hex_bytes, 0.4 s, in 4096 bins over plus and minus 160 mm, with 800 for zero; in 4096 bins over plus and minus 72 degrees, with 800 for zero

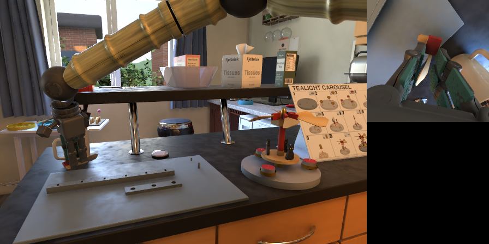R -323 245 659, -7 95 31, -68 -27 68, 19. Base. Camera 311, 0 21 98, 100 0 0

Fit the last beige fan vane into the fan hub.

78B53770B68F90373FFFF800800800
